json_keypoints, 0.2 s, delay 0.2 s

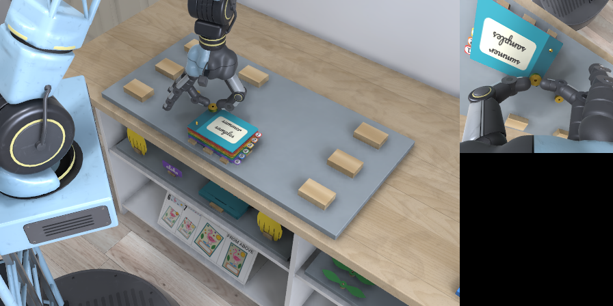R 454 243 71, -4 -4 -100, -84 55 1, 16, tips 0 -22 158, 30 106 171, 0 17 160, -30 114 166. Camera 183 -741 973, 21 66 -72, 95 -31 0
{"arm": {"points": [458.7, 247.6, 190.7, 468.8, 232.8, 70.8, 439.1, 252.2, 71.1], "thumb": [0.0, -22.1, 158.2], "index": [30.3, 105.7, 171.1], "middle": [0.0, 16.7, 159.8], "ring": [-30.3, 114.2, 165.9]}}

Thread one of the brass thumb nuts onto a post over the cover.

{"arm": {"points": [457.8, 244.8, 189.7, 456.5, 230.8, 70.1, 456.1, 251.1, 69.4], "thumb": [0.0, -18.5, 156.4], "index": [30.3, 105.6, 171.2], "middle": [0.0, 12.8, 158.3], "ring": [-30.3, 113.9, 166.1]}}
